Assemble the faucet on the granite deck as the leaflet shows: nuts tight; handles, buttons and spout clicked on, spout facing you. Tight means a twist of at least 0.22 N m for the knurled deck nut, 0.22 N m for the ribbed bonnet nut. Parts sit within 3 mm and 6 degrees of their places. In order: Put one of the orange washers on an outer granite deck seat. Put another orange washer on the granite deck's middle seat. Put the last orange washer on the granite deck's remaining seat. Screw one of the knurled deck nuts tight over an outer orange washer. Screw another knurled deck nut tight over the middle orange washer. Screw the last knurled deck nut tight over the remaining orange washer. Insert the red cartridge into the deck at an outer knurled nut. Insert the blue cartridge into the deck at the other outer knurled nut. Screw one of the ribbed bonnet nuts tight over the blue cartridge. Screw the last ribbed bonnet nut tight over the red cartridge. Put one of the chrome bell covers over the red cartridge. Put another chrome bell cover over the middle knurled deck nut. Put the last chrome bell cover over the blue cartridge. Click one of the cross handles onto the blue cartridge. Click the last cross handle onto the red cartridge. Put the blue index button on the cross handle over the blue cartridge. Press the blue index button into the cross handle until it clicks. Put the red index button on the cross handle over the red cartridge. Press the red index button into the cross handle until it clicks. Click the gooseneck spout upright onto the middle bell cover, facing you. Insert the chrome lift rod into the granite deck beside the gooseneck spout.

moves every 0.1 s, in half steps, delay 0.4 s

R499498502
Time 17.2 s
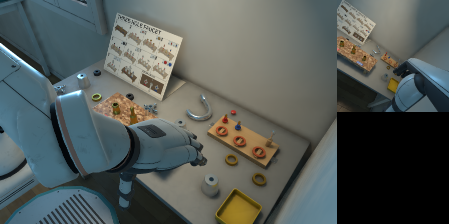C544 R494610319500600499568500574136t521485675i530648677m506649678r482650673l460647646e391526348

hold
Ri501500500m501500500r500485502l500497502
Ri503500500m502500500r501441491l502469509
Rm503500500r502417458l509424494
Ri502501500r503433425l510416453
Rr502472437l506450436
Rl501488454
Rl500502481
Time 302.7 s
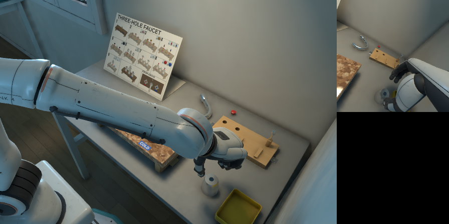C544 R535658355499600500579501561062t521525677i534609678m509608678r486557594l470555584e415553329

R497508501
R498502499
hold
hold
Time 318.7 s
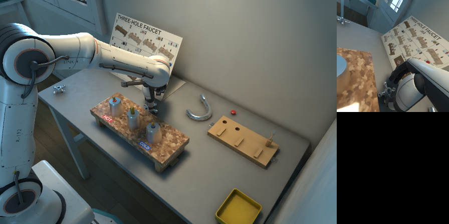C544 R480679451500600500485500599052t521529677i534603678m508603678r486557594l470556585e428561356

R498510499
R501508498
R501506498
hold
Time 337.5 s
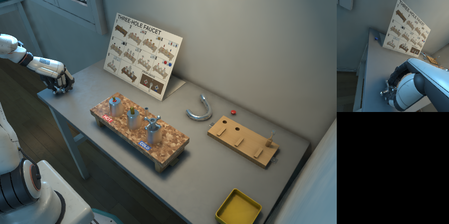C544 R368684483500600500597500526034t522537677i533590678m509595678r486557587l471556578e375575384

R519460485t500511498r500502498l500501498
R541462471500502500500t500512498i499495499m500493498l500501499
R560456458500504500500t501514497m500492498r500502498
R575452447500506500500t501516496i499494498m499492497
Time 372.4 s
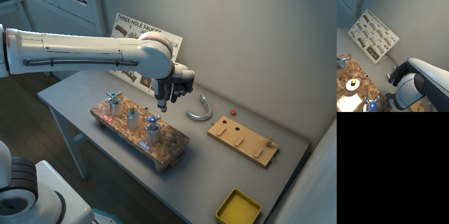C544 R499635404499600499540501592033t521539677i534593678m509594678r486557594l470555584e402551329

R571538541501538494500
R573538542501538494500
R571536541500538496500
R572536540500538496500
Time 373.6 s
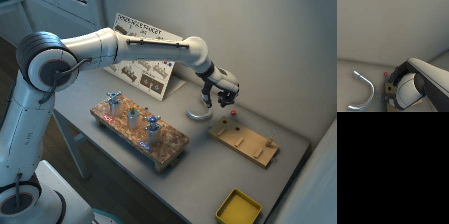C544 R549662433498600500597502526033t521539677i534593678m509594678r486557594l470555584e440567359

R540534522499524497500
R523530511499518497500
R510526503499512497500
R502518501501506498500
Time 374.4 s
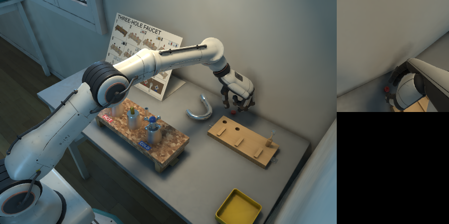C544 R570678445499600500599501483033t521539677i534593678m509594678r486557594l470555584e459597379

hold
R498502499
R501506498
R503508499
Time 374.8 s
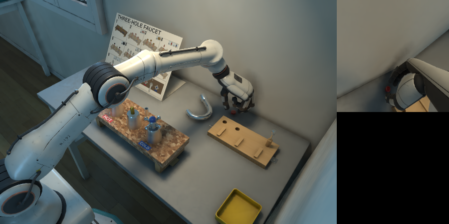C544 R570679445500600500598500482033t521539677i534593678m509594678r486557594l470555584e459598379

R503508499
R498508499
R498510499
R498510499
R498510499
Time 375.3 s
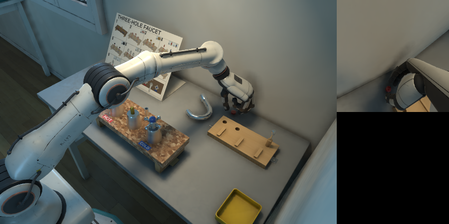C544 R570681445500600500598500482033t521539677i534593678m509594678r486557594l470555584e460599379

R498506499
R498504499
R499504497
R499506497
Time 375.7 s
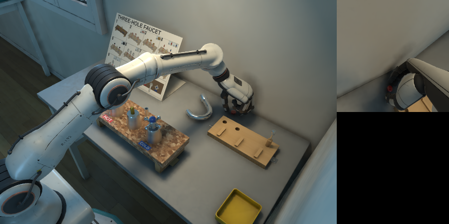C544 R571683445500600500598500482033t521539677i534593678m509594678r486557594l470555584e460600379

R498506499
R498498499
hold
hold
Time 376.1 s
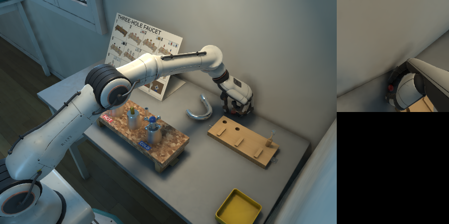C544 R570685445500600500598500482033t521539677i534593678m509594678r486557594l470555584e460600379

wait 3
Rt500505500i500496500m500496500
Rt500506500i500495500m500495500
Rt500506500i500495500m500494500
Rt500505500i500495500m500494500
Rt500505500i500495500m500494500
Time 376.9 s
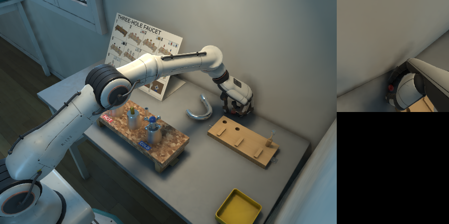C544 R570685445500600500598500482032t521539677i534593678m509593678r486557594l470555584e460600379

Rt500505500i500495500m500494500
Rt500502500i500495500m500498500
Rt500502499i500499500m500498499
Rt501509497i499497499m499495498r500500498l500500499
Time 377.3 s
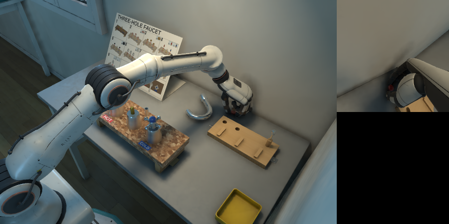C544 R570685445500600500598500482018t521546677i534586678m509586678r486557594l470555584e460600379

Rt501516495i498495497m499492496r500500496l501500496
Rt501517495i498493497r500500496l501501496
Rr500500496l501501496
Rr500500496l501501496
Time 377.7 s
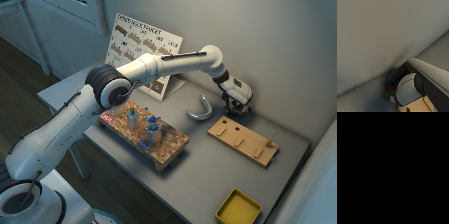C544 R571685445500600500598500482015t521547677i534583678m509583678r486557594l470555584e460600379

Rr500500496
Rr500501496l500501497
R499492497r500501496l500501497
R499476497
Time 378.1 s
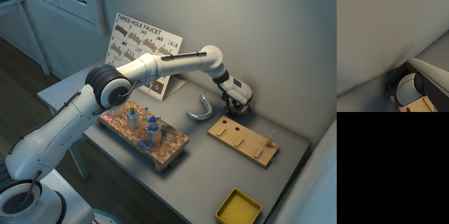C544 R570685445500600500598500482012t521549676i533583678m509582678r486557588l470556579e460600379

R495462497500498500500r499501497l500501497
R481462497500496500500
R462464495500494500500r499502498l500501498
R436462489500492500500
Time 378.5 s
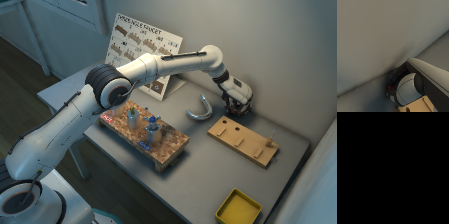C544 R570684445500600500598500482012t521549676i533583678m509582678r486558583l470557575e460600379

R417458484500490500500t502516495i499492498m500492497r500502498
R406458483500488500500t502517495l500501500
R401460483499488502500
R400460482499488502500i498492497m499491496
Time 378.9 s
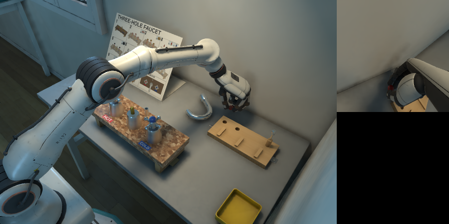C544 R565676444500600500599500486012t521549676i533583678m509582678r486559581l469559572e456593377

R401462483499488502500
R401460483498488504500
R400460482498488504500
R400462482498488504500
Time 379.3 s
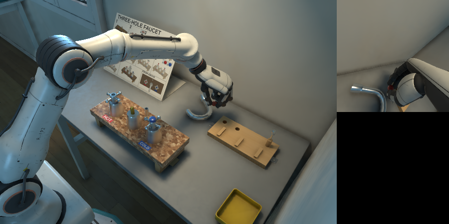C544 R544668441501600501600499495012t521550676i534583678m509583678r486561579l469560572e442573369

R399462484498488504500
R403462484498488504500
R401460483498486504500
R401460483498486504500
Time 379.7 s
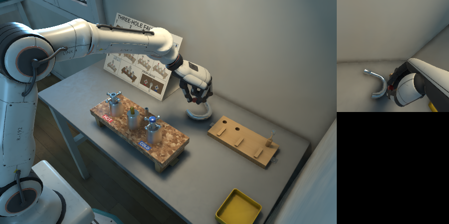C544 R522659437501600501600499504011t521550676i534583678m509582678r486561579l469560572e427561358

R401460483498488504500
R400462482498488504500
R399462484498488504500
R401462485498488504500
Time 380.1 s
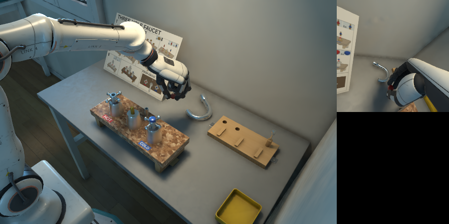C544 R501651434501600501599498514011t521550676i534583678m509582678r486561579l469560572e412554346

R401462483498488504500
R401462483498488504500
R403466484498488504500
R413472486497488505500
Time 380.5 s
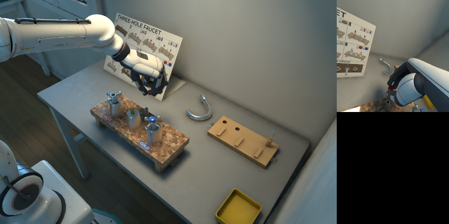C544 R479643430502600501597498522011t521550676i534583678m509582678r486561579l469560572e401551331

R429480490497490505500
R452494494500492504500
R473508496
R489518499498498504500t501516495
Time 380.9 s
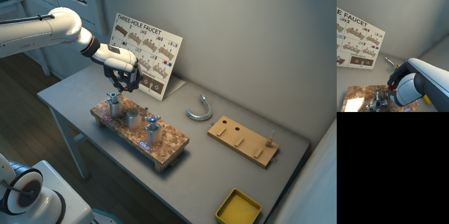C544 R458636426502600501595498531011t521550676i534583678m509582678r486561579l469560572e395552316

R497520501498498504500t500511497i499494498m500494498
R500514500
R501506498t501512496m500493497
hold
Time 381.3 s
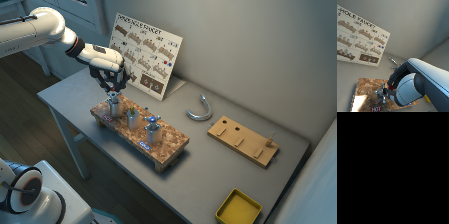C544 R448636425501600501594499535011t521550676i534583678m509582678r486561579l469560572e395554309

hold
Rt501513496
hold
hold
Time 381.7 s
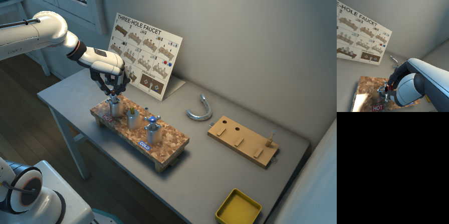C544 R448638425500600500593500536012t520549676i534583678m509583678r486561579l469560572e395553310

R500500500t501514496i499493498
R499504502m500492497
R500506504t502515496
R500506504
R499506502m499492496
R501506498t502516495i498492497m499491496
R501506498
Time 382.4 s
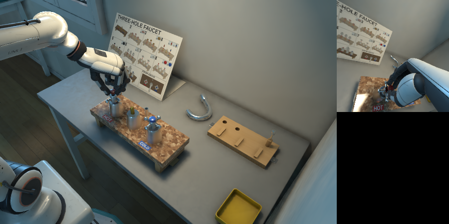C544 R448639425500600500593500536012t520549676i534582678m509582678r486561579l469560572e395553310

R501506498
R501506498
hold
hold
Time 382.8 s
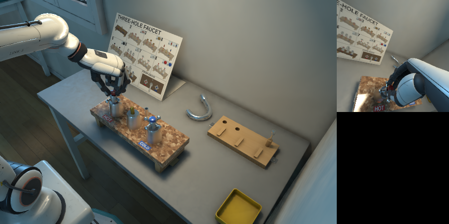C544 R448641426500600500593500536011t520549676i534582678m509582678r486561579l469560572e395553311

R500500500
hold
hold
hold
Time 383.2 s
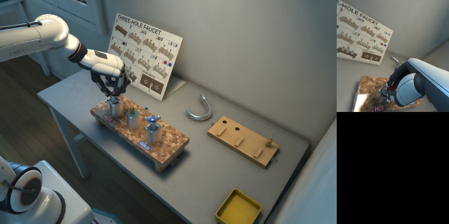C544 R448641426500600500593500536011t520549676i534582677m509582678r486561579l469560572e395553311

Rt502513496i499495498m500494497
R501502498t501504499i500498499m500498499
R501504498t500499500i500501500m500501500
Rt500499500i500501500m500501500
Rt500499500i500502500m500502500
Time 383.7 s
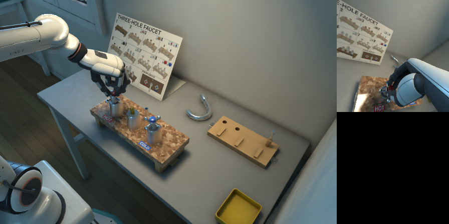C544 R448641426500600500593500536011t520549676i534582677m509582678r486561579l469560572e395553311

Rt500499500i500503500m500503500
Rt500497500i500504500m500504500
hold
Rm500503500r500499502l500499502
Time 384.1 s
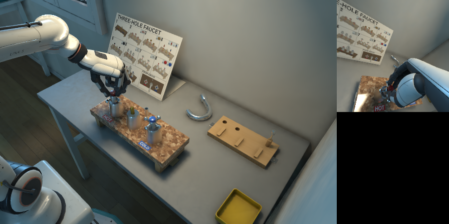C544 R448641426500600500593500536015t520546677i534583677m509583678r486561579l469560572e395553311

Rt501500500l501496504
Ri500501501r500498508l501498506
R501498498r500498505l502497505
R501496498r500496506l501499507
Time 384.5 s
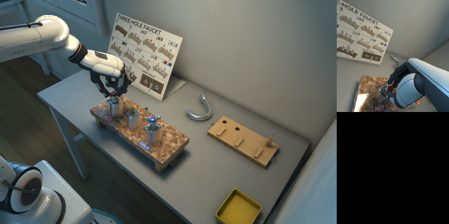C544 R448642426500600500593500536022t520544677i534587677m509587678r486561579l469560572e395553311

R501484498r500497505
R503472499l500501504
R513474502r500500502l500500502
R524482505r500501502
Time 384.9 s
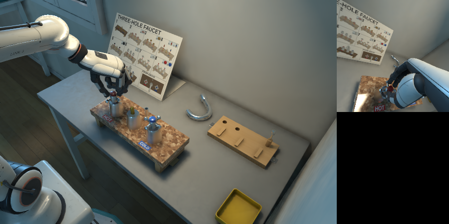C544 R448641426500600500593500536023t521544677i534589678m509589678r486558587l470556579e395553311

R530494506
R529498505r500501502
R519500503
Rr500501501
